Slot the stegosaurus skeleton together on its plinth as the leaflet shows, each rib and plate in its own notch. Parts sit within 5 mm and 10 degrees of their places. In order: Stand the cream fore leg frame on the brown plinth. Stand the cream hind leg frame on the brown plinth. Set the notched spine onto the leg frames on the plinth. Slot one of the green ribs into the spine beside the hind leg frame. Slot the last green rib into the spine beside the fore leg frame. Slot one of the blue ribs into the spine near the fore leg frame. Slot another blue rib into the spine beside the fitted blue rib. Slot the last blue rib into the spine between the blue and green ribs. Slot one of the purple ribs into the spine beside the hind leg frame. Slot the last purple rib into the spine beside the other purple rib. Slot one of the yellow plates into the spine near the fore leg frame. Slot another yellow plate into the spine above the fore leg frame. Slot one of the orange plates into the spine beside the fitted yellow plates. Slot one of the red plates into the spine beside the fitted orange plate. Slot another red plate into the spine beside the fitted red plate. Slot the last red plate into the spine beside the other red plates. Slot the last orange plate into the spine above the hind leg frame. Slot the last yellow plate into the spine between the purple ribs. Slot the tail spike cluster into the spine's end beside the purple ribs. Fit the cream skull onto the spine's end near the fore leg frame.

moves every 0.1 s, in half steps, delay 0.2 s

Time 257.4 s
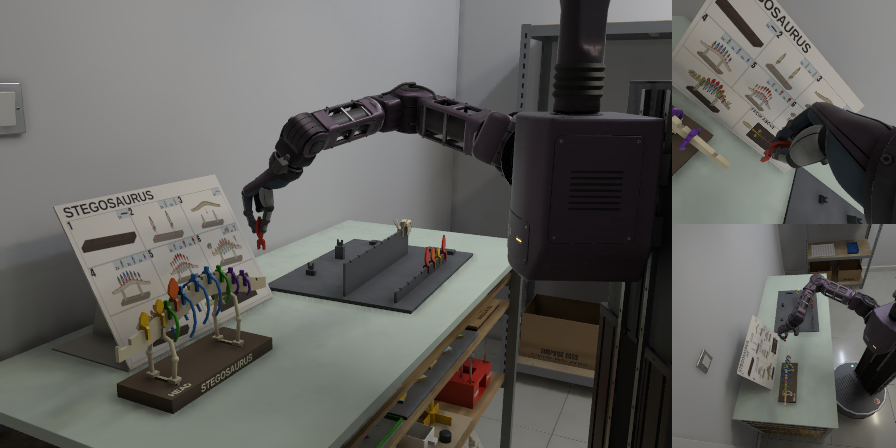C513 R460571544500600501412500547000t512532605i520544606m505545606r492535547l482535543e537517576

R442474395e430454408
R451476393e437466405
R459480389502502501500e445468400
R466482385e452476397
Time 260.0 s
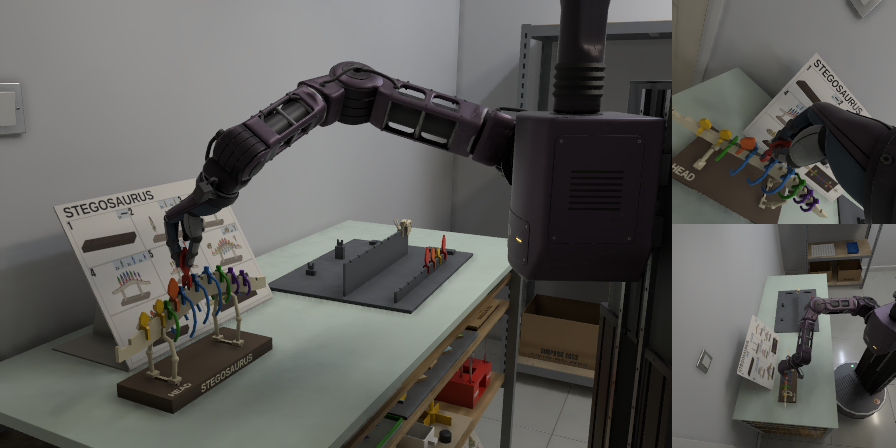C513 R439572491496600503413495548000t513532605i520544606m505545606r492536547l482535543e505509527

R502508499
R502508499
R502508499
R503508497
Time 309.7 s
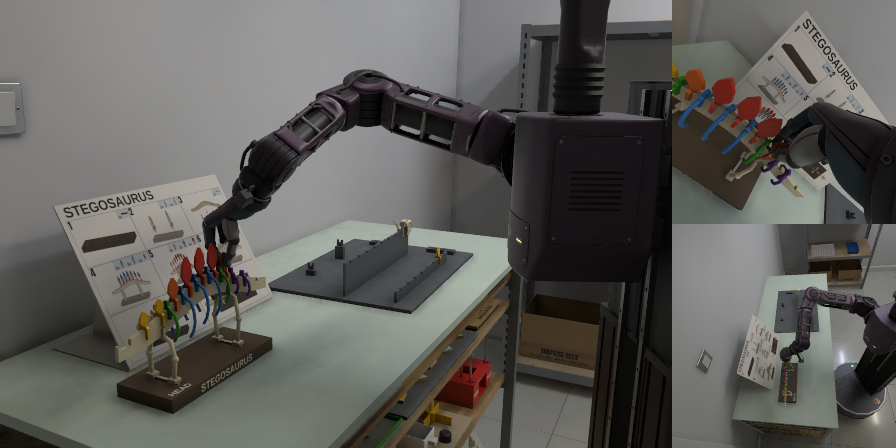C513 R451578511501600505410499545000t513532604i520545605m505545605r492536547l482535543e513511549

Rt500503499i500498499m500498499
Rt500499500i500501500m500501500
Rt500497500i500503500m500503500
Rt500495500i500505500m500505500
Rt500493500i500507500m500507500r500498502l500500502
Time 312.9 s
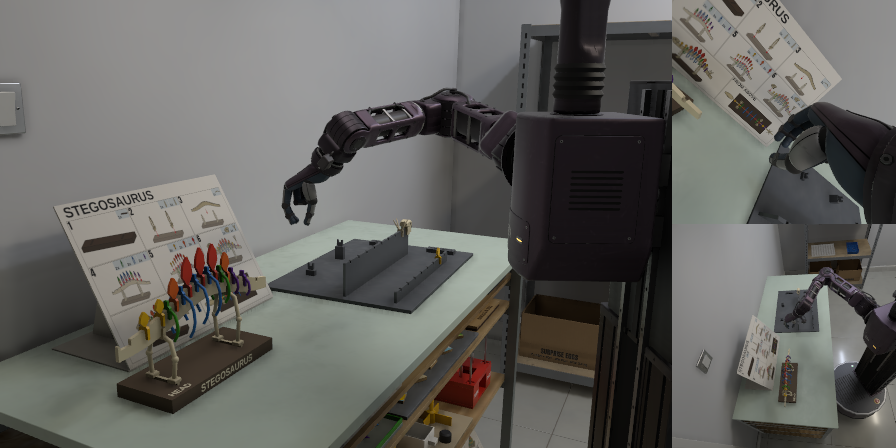C513 R483571564500600503411499545016t513525605i520553605m505553606r492534555l482533550e562522587

R580520587e606564495
R581522585e598552486
R581520583e592548480
R582520581e585548474
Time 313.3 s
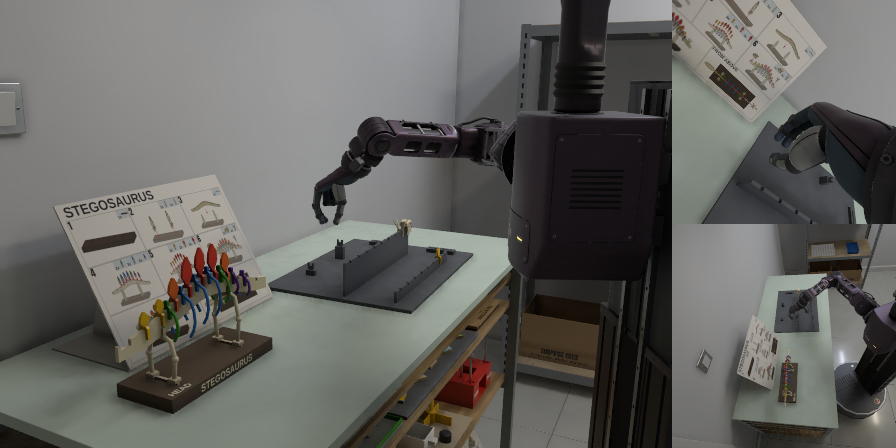C513 R500576584500600502411499545016t513525605i520553605m505553606r492534555l482533550e589540588

R584522580500502500500e578544469
R585524578e571538467
R587524577e564530467
R588524575e555524469
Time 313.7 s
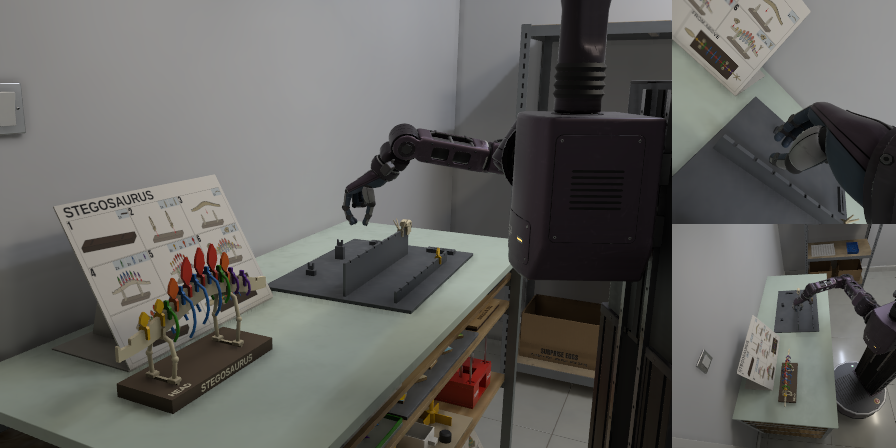C513 R516580600499600501411499546016t513525605i520553605m505553606r492534555l482533550e605549583

R589526573e549520469
R590526569e540518472
R590528569498500499500e535514475
R590530567e527512479
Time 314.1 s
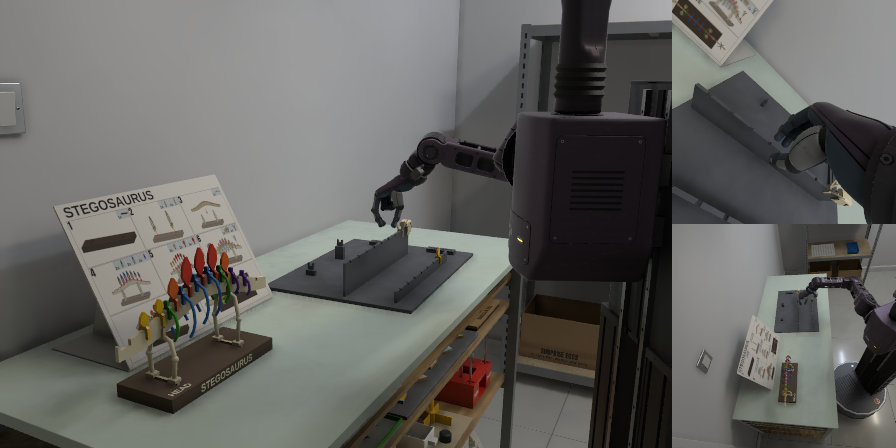C513 R534585615499600501411499546016t513525605i520553605m505553606r492534555l482533550e616553576

R590530567e520510483
R586532560e512512487
R577532551e507512490
R559534539e502512494
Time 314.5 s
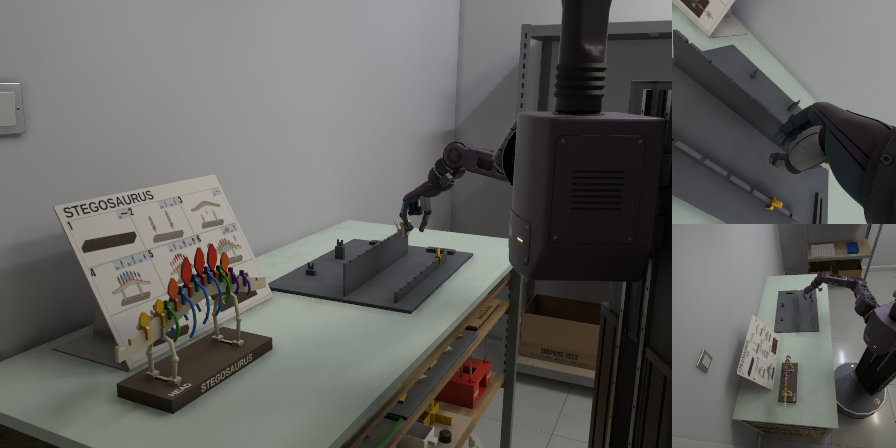C513 R552591629499600500411499545016t513525605i520553605m505553606r492534555l482533550e620556573

R540534527e497512497
R521530515501502498500
R509524505
R502516499
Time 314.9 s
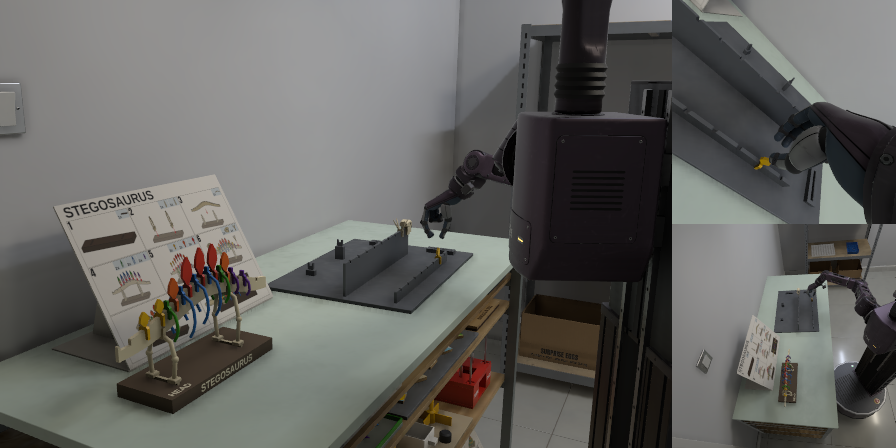C513 R563598636499600500411499546016t513525605i520553605m505553606r492534555l482533550e620558572

R499508498
hold
hold
hold
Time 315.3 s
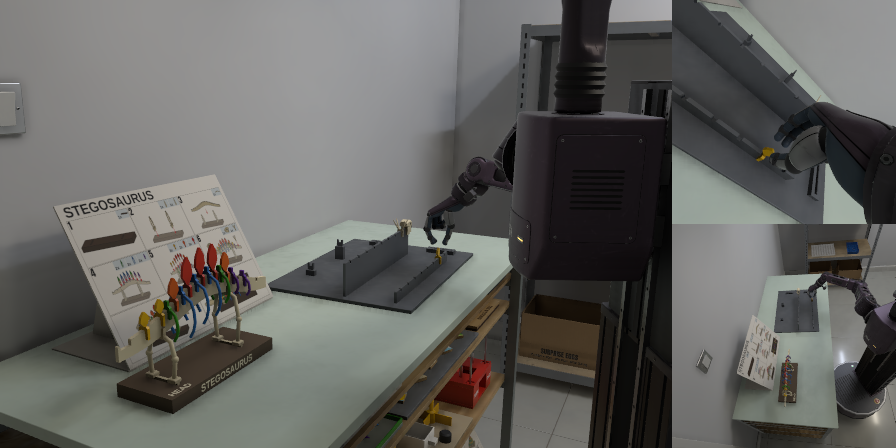C513 R564601637500600500411500546016t513525605i520553605m505553606r492534555l482533550e620559571

R499500498
hold
R499504498
R496508499
R496518499
R494526498
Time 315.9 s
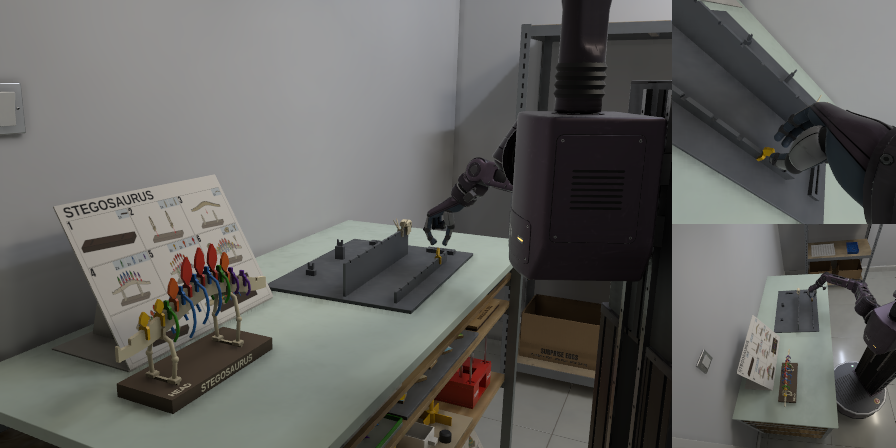C513 R564601637500600500411500546016t513525605i520553605m505553606r492534555l482533550e620559571

R497526497
R497520497
R499512498
hold
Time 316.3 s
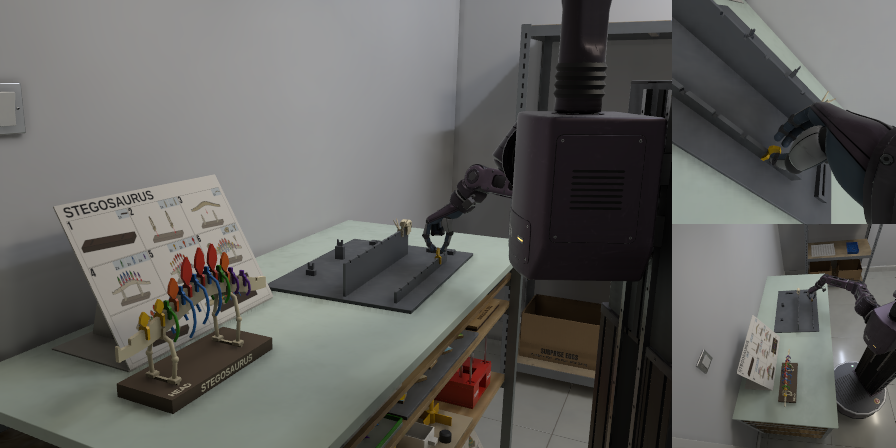C513 R563606637500600500411500546016t513525605i520553605m505553606r492534555l482533550e619561571

hold
hold
Rt500506500i500495500m500494500
hold
Ri500495500m500494500
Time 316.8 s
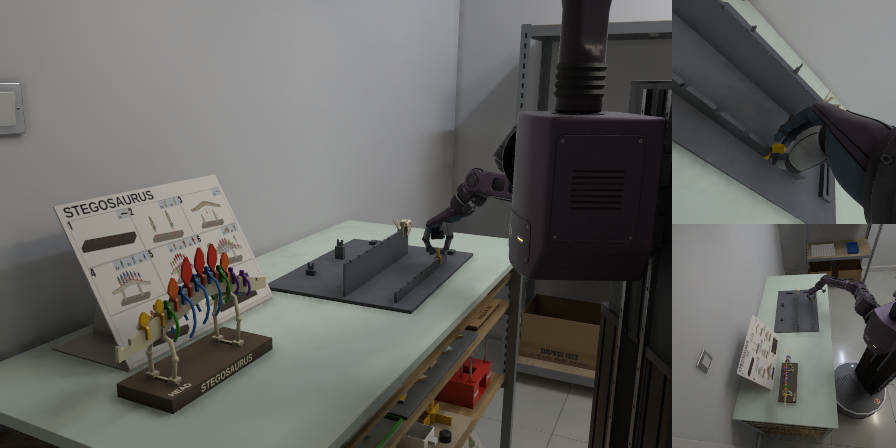C513 R563607637500600500411500546016t513525605i520553605m505553606r492534555l482533550e619561571

Rt500505500i500494500m500494500
Rt500505500i500494500m500494500
Rt500504500i500494500
Rt500505498i499498499m500498498
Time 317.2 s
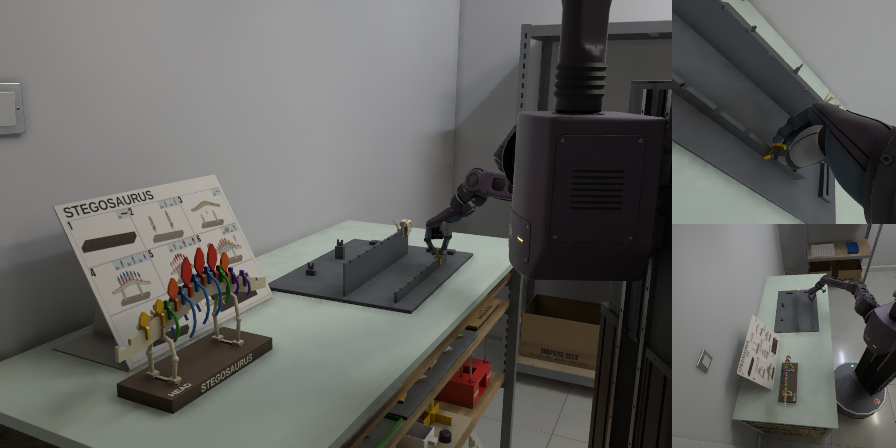C513 R563607637500600500411500546003t513531605i520547606m505546606r492534555l482533550e619561571

Rt501510496i498497498m500497497r500500498l500500498
Rt501511496m500496497l501500498
Rt501512496i499495498m499494497r500500497
Ri499494498l501500498
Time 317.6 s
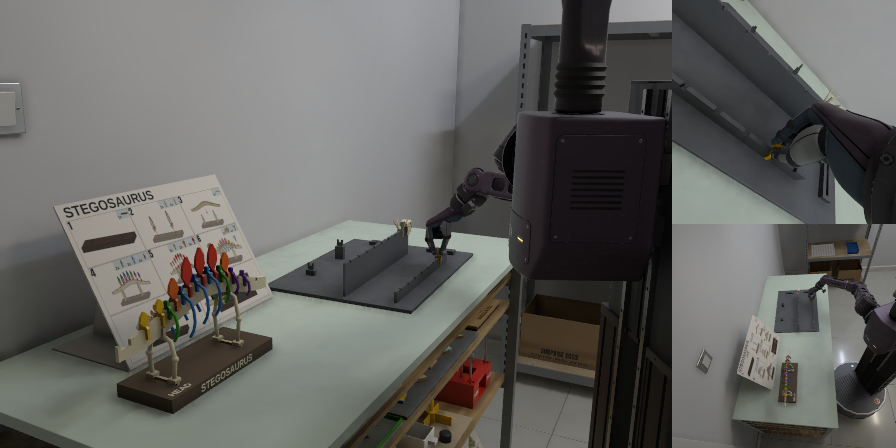C513 R563607637500600500411500546001t513532605i520546606m506545606r492534555l482533549e619561571

Rt501510497r500500498
hold
Rr500500498l500500498
hold
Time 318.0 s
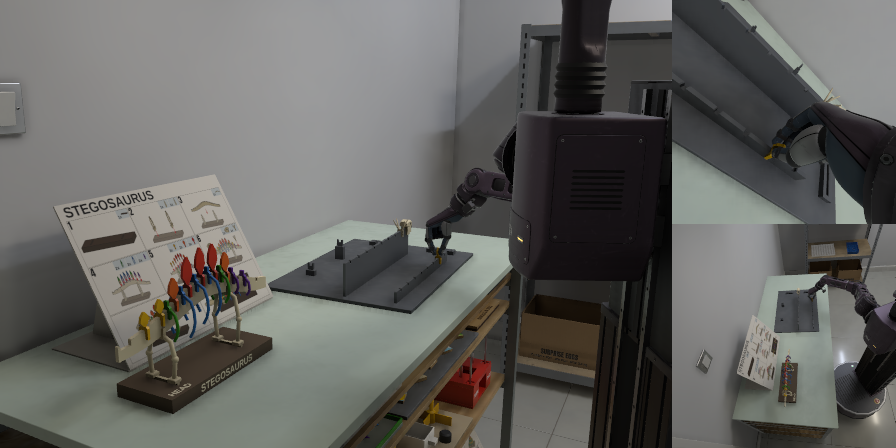C513 R563607637500600500411500546000t512532605i520545606m505545605r492534552l483533547e619561571

R497500497r499500498l500500498
R494500498
Rt501511496m500494498r500500498l500501498
hold
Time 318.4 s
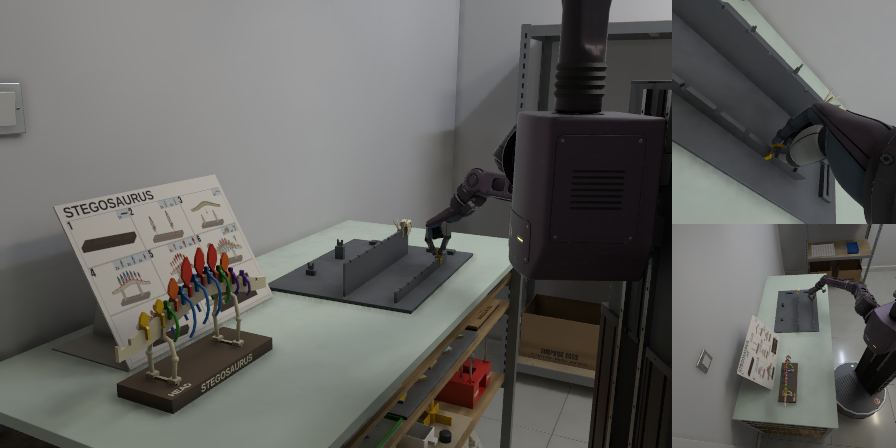C513 R563608637500600500411500546000t512532605i520545606m505545605r492534550l482533545e619561571

hold
R499496498r500501499l500501499
R499488498
R497468495
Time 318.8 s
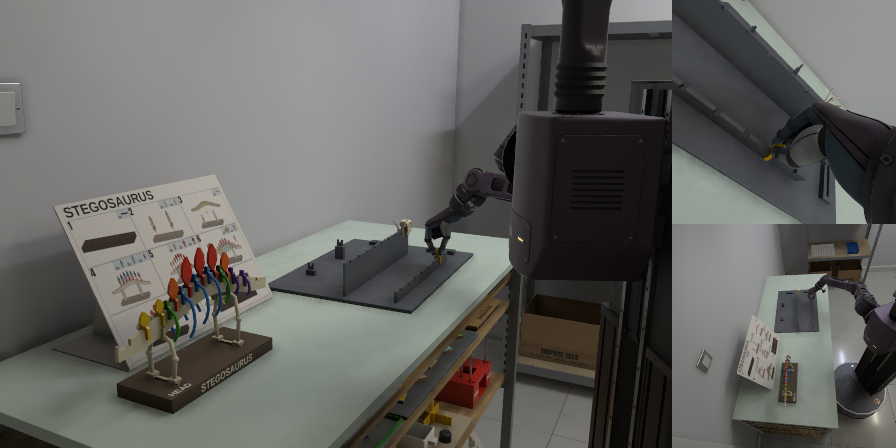C513 R563607637500600500411500546000t512532605i520545606m505545606r492534548l482534543e619561571

R491452489
R472444468500498500500r499501499
R449448447e512490495
R432456427e507494498
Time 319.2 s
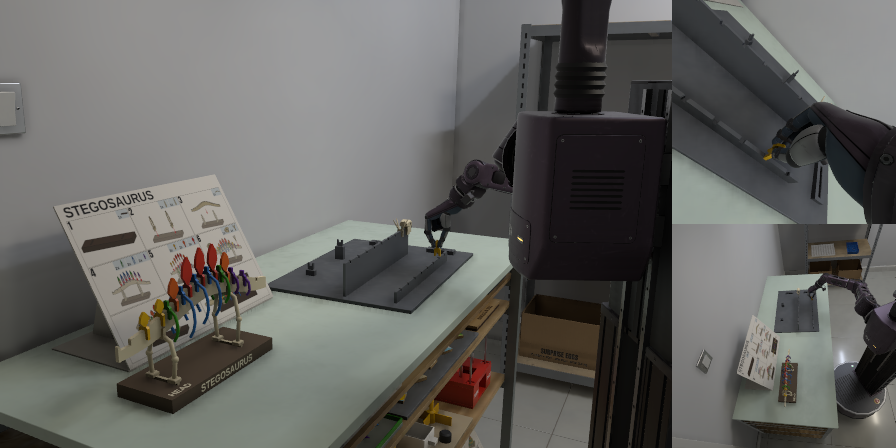C513 R561600635500600500411500546000t512532605i520545606m505545606r492535548l482535543e621558571

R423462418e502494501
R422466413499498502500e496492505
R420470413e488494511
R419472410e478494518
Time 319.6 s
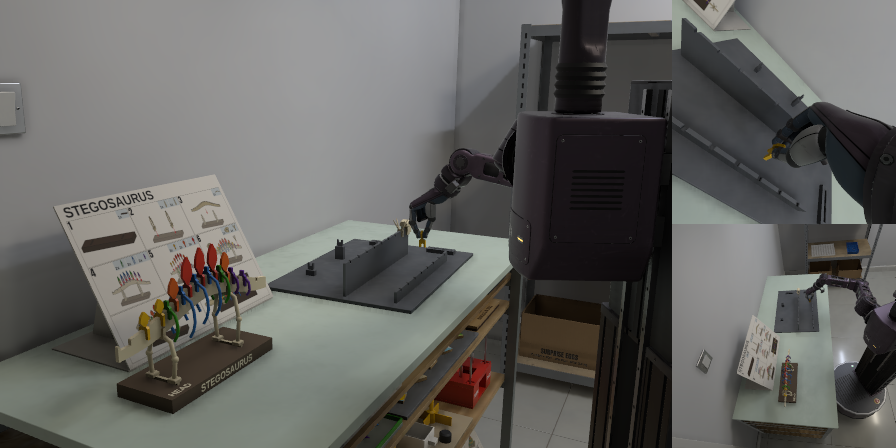C513 R547592620500600501411500545000t512532605i520545606m505545606r491535547l482535543e622556571

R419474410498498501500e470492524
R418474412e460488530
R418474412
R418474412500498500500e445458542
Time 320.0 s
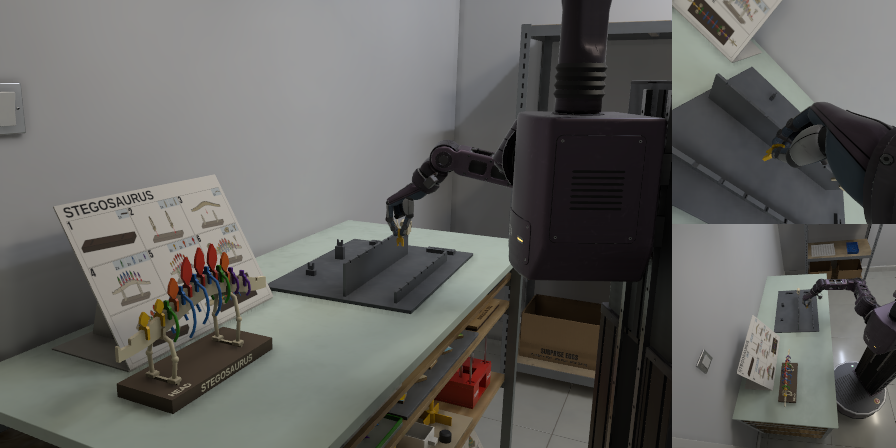C513 R532586603499600500410499544000t512533605i520545606m505545606r491535547l482535543e617555575

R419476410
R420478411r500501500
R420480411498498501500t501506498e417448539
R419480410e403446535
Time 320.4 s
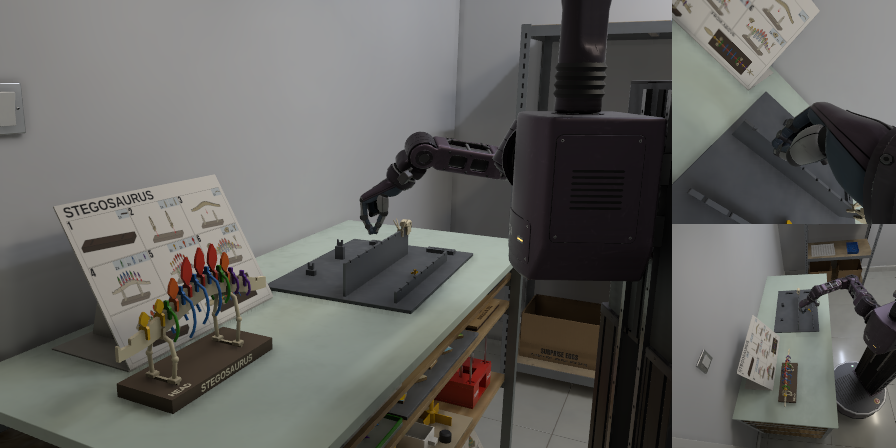C513 R516582586499600500410499544000t513537603i519543605m505542605r491535547l482535543e604547584

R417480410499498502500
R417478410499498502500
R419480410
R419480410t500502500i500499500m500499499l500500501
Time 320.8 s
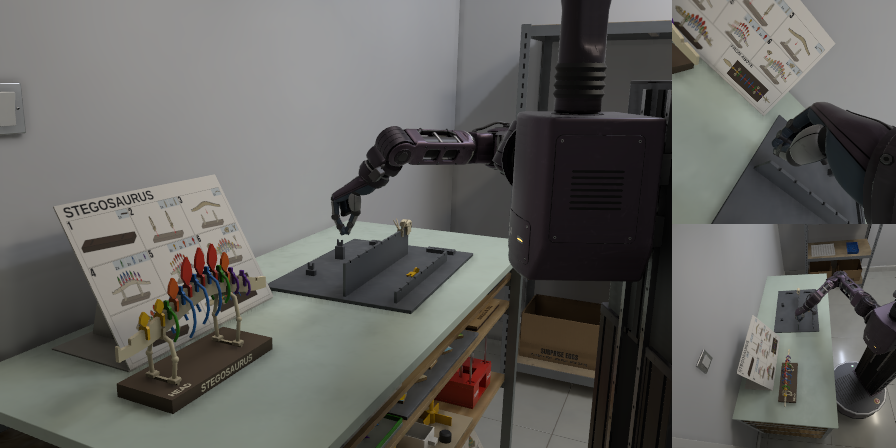C513 R500578568499600500410499543000t513537603i519543605m505542605r491536547l482535543e583536589

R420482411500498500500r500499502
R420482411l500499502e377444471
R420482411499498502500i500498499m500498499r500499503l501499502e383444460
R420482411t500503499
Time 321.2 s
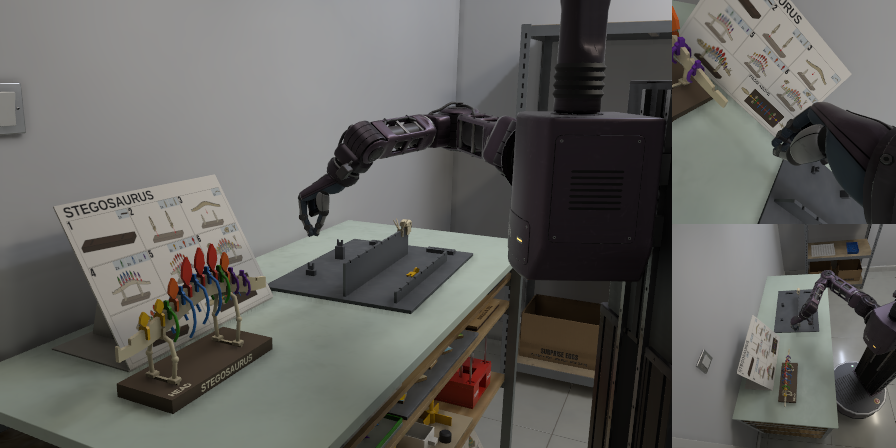C513 R486575553499600500409499542000t513536604i520544605m505543605r491536548l482535544e564528588

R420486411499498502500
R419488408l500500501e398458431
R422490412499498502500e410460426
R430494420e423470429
